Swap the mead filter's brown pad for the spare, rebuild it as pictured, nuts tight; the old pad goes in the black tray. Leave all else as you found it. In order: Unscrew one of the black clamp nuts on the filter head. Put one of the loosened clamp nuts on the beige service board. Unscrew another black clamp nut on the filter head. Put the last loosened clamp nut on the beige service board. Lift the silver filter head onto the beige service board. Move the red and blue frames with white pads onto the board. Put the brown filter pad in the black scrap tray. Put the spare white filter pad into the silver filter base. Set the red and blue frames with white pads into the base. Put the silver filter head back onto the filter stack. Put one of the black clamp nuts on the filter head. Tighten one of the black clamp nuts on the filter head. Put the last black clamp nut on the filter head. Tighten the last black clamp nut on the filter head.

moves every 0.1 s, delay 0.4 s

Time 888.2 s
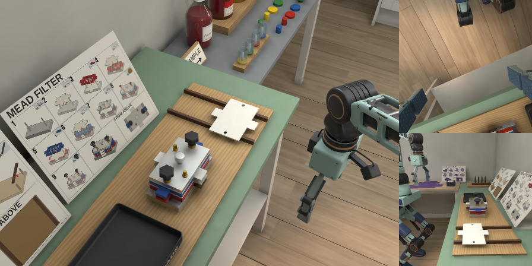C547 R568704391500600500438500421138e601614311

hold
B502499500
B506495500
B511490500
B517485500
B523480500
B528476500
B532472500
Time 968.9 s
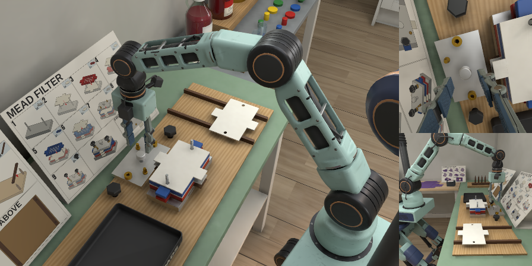C547 R462728456500600500589500454048e540634422

R550500488499500499540
R542505490500500499528
R531509493
R516514497499500499500
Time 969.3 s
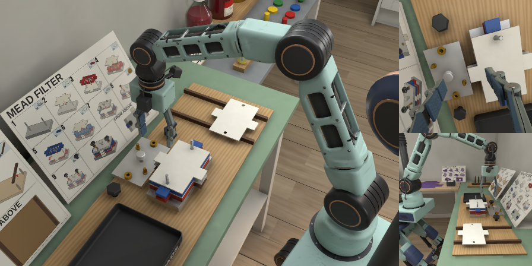C547 R479722452500600500589500454089e554624416

R505515499
R501510500
R500503500
hold
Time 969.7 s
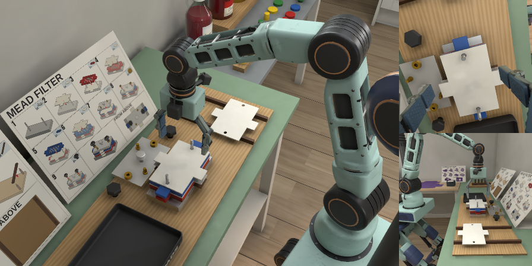C547 R493725449500600500589500454116e563619410

hold
R500508500
R500517499
R499528499
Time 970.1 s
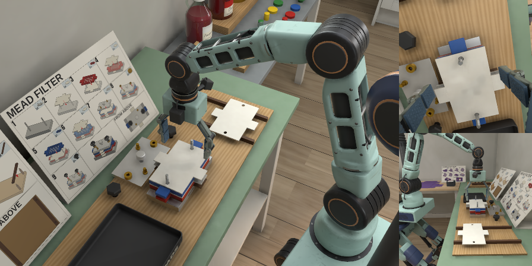C547 R493728449500600499589499454116e562619411

R500534499501500500500
R500529500
R500518500
R500507500
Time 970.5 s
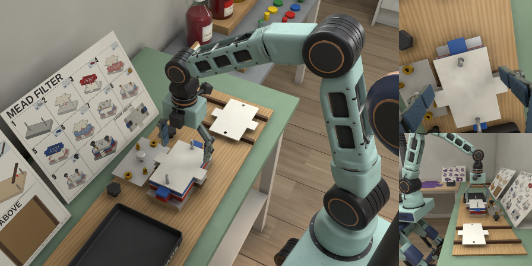C547 R493735448501600499589499454116e560621413

hold
R500500500
R500500500500500500460
R500500500500500500460
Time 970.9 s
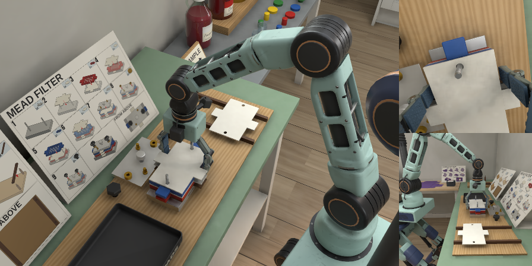C547 R493744448501600500589499454116e557623416

R500500500500500500460
R500500500500500500460
R500500500500500500460
R500500500500500500490
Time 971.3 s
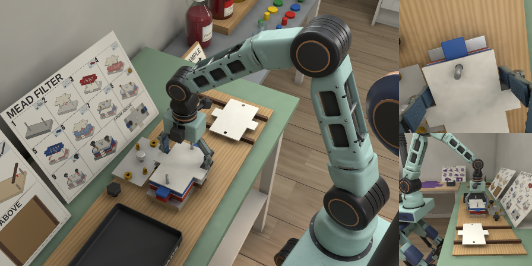C547 R493744448501600500589499454111e557623416

R500500500500500500490
R500500500500500500490
hold
hold
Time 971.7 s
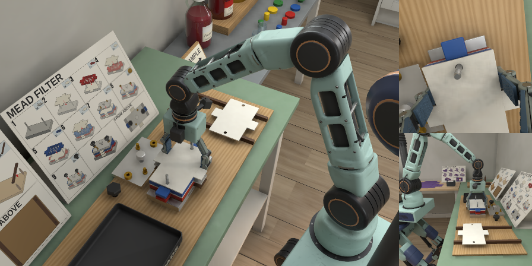C547 R493744448501600500589499454099e557623416

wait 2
R500492500
R500483500
R500471500
R500462500
R500459500
R500460500
R500469500
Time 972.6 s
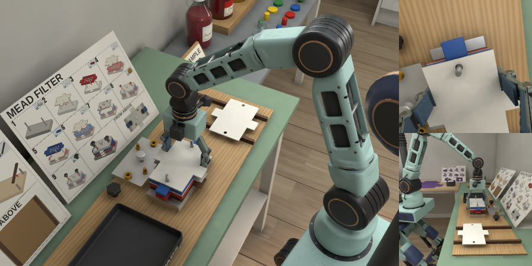C547 R493739448501600500589499454099e559621413

R500479500
R500490500
R500496500
hold
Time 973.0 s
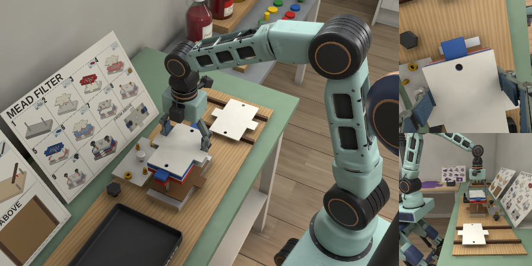C547 R493722448500600500589500454099e565618409

hold
R500499505
R501498513
R502498527
R503498540
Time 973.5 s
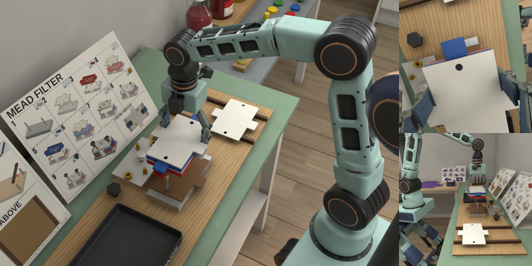C547 R493718448501600500589499454099e565618408

R504499547
R504499551
R504499550
R504499551
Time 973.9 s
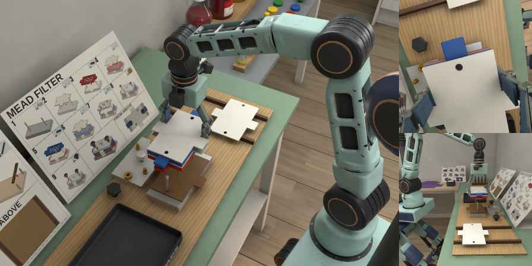C547 R494718457501600500589499454099e563620413

R504499551
R504500550
R504499550501500501500
R504499551
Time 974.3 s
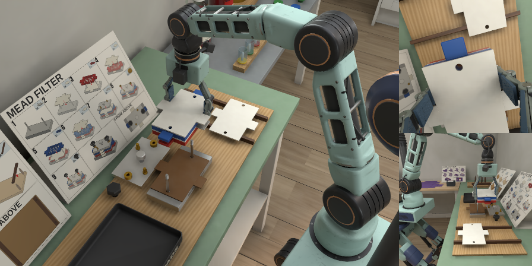C547 R495718479501600499589499454099e558626425

R504502550
R505508549
R503520538
R502532528501501501500
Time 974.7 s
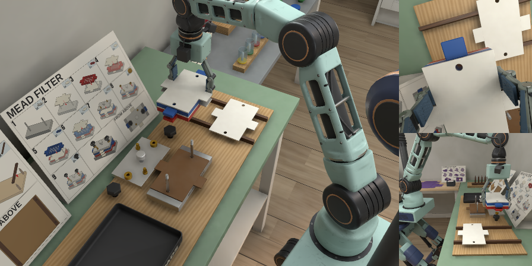C547 R497718502501600500589499454099e554636439

R500542515
R500546505
R500540500
R500528499
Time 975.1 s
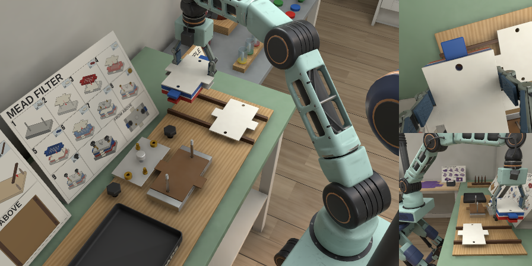C547 R499725521501600499589499454099e550649451

R500517499
R500511499
R500505499
hold
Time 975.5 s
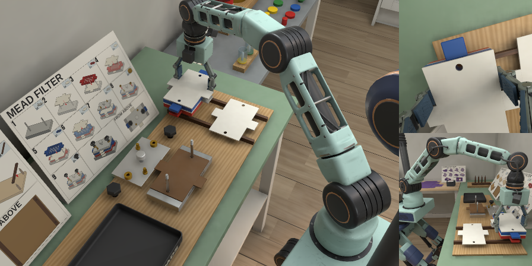C547 R499743523500600500589500454099e549653454

hold
R500502500500500501517
hold
R500501500
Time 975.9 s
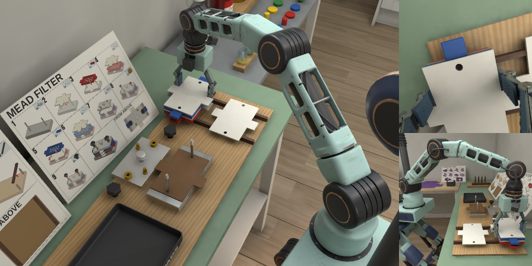C547 R499747523500600500589500454099e549654454

hold
hold
hold
hold
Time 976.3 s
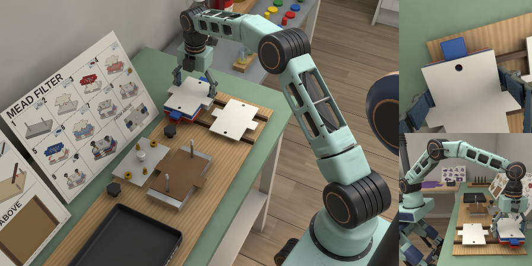C547 R499748523500600500589500454117e549654454

hold
R500492500
R500482500
R500468500
R500458499
R500455492500503499500
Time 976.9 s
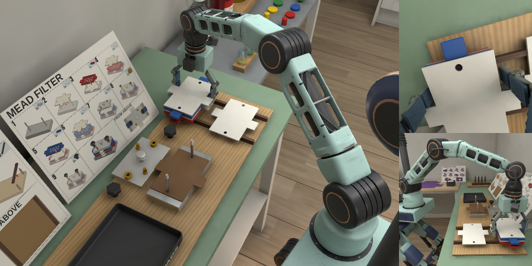C547 R499746523500600500589501454117e550653454

R500458484500508499500
R502472471499514500500
R503485460499520500500
R502494453499524500500
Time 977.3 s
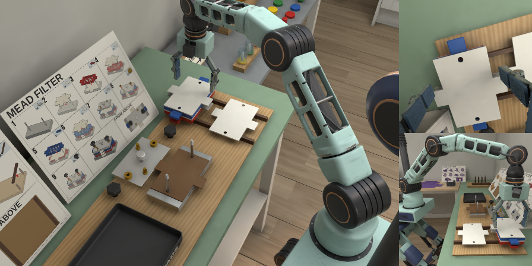C547 R499729522500600501588501452116e551648451

R502498449499526499500
R503500448499526499500
R503500448499525500500
R503500448499526500500
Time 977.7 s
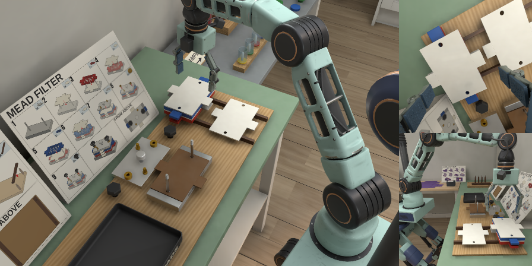C547 R500721506499600501570501429116e555635438

R503499449499526499500
R502500448499525499500
R502500449499525499500
R503500450499526499500
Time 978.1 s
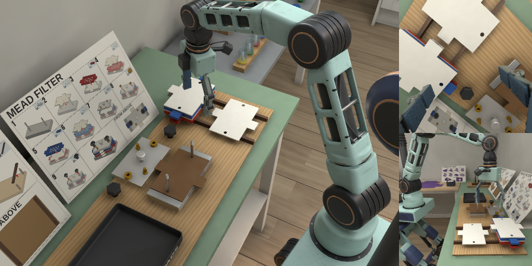C547 R501721483499600501537501407116e560624421

R503500449499526500500
R503499448499526500500
R503500451499524500500
R502503458498521499500
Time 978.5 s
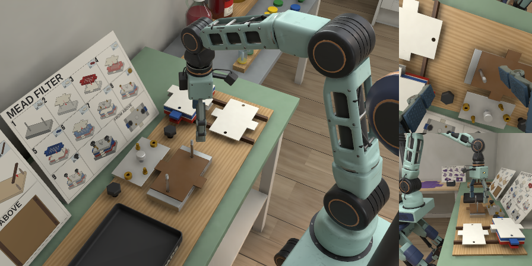C547 R502721460500600501498501400116e566618408

R501506469498516499500
R500511483499509500500
R500513493
R500509498499501500500
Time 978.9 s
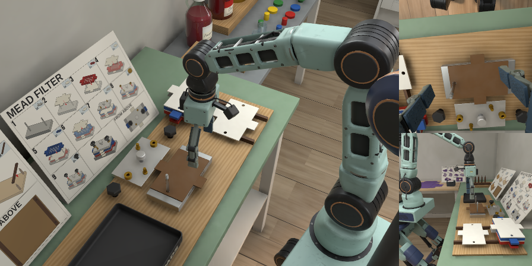C547 R504721438500600501462501408117e573615398

hold
hold
hold
hold
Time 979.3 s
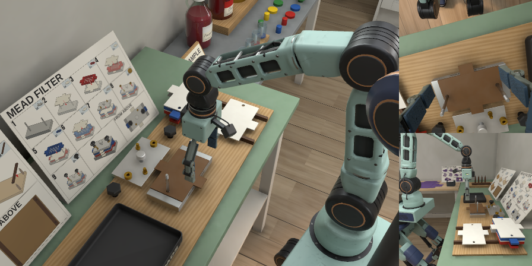C547 R504726434501600500454500411117e573615398

R500505501500500500460
R500512500500500500460
R500522500500500500460
R500529500500500500460
R500531500500500500461
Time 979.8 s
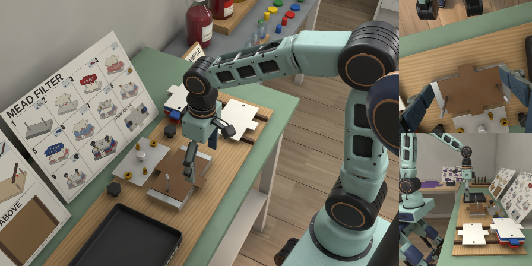C547 R504727434501600499454500411116e572615398

R500527500
R500520500
R500512501
R500505500
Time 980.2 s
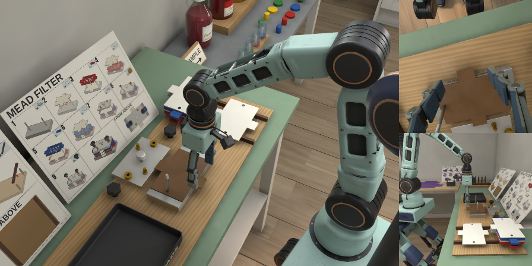C547 R504738434501600499454500411067e567616401

R500501500
hold
R500500500500499500460
R500500500500499500460
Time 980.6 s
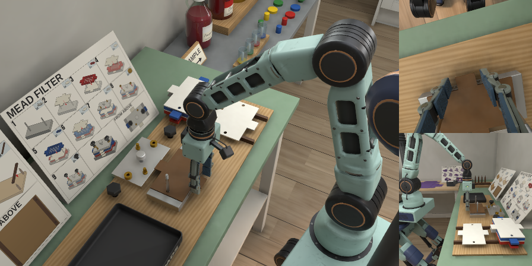C547 R504745434501600499454500411057e563618403

R500500500500500500460
R500500500500501500460
R500500500500500500462
hold
hold
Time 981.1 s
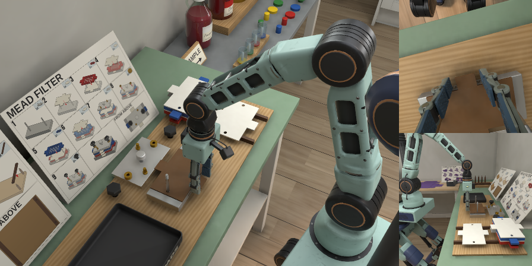C547 R504744434501600499455500411044e563618403

hold
R500492500
R500482500
R500471500
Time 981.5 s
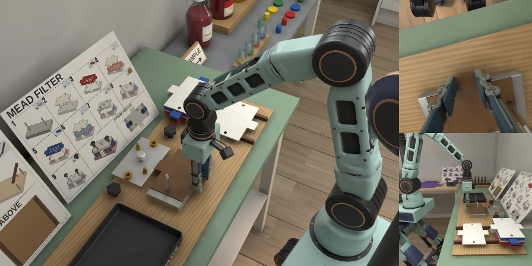C547 R504744434501600499454500411035e563618403

R500464500
R500460500
R500462500
R500470500
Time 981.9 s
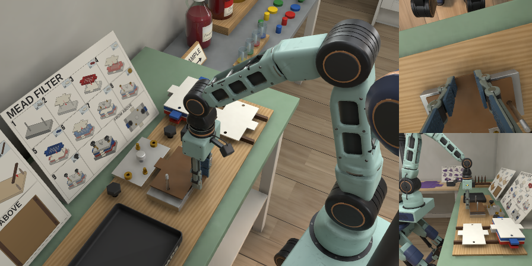C547 R504739434501600499455500411035e567616401

R500479500
R499490500
R500497500
R500500500
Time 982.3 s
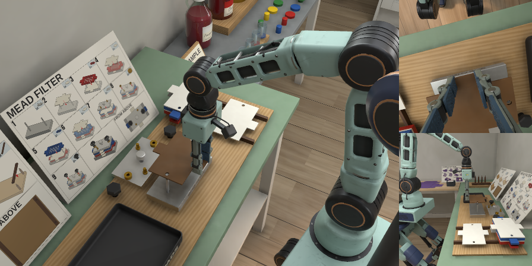C547 R504722434500600500454500411035e574614396

hold
R499500499
R497498496
R495496490
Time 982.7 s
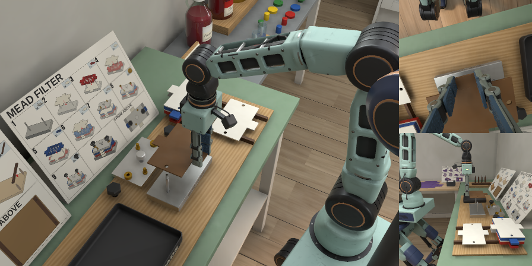C547 R504718434501600499454500411035e575614396

R488497477
R482499465
R478500458
R476500455
R475500454500500501500
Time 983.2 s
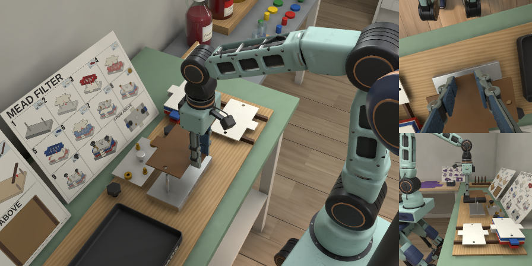C547 R502717430501600499454500411035e575614395

R475500454
R476500454
R475501453
R475501455
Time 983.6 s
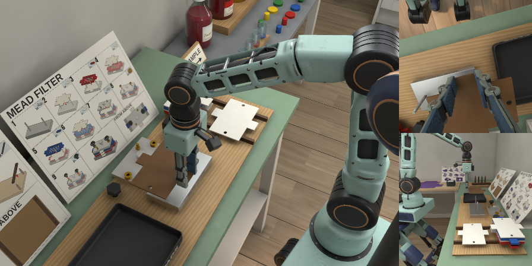C547 R492717412501600500454501411035e571615394

R476503455
R479514460
R483526469
R489538481
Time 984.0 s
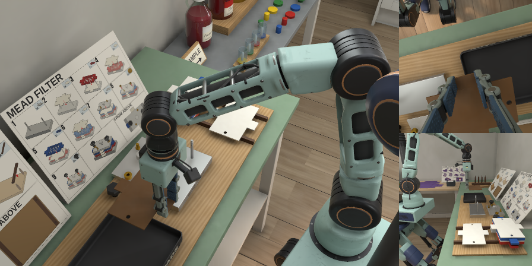C547 R481717391501600501454501411035e562617393

R496543492
R499535498
R500522500
R500510501
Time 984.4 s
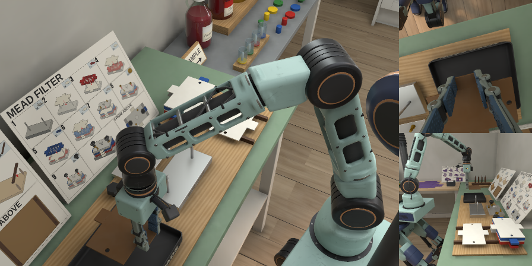C547 R472726375501600501454501411035e550621392

hold
hold
hold
R501505500
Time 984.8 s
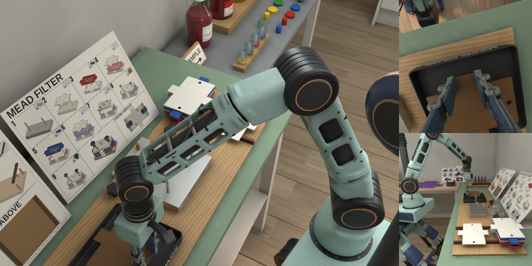C547 R472739374500600500454500411035e545624392

R501512500500501500500
R500517500
R500519500
R500516500
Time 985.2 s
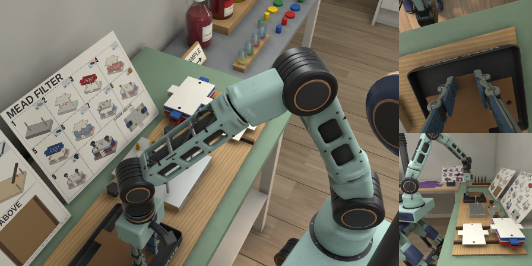C547 R472740374500600500454500411035e545624392

R500510501
R500504501
hold
R500500500
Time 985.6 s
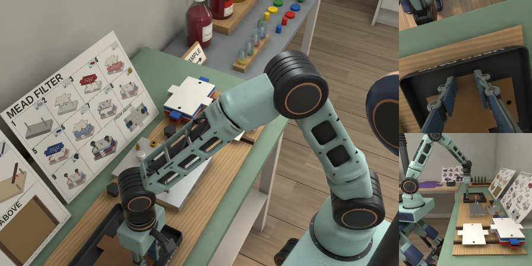C547 R472748374500600500454500411035e541626392

hold
R500500500501500500515
hold
R500500500500500500500
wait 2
